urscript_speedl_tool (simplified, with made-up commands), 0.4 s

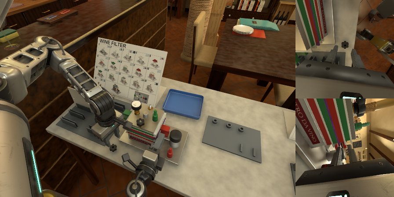R 46 564 356, 42 0 91, 0 -100 0, 21. L -149 581 366, 0 100 0, -58 0 -81, 42. Base. Camera 662, -1 70 72, 100 1 0

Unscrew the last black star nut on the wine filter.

right: speedl(in_tool([0.000, 0.000, 0.000, 0.00, 0.00, 0.00]), a=5)
right: rq_move(207)
left: speedl(in_tool([0.073, -0.078, -0.196, -0.04, -0.02, 1.86]), a=5)
left: rq_move(158)
set_base([0.000, 0.000, 0.000])
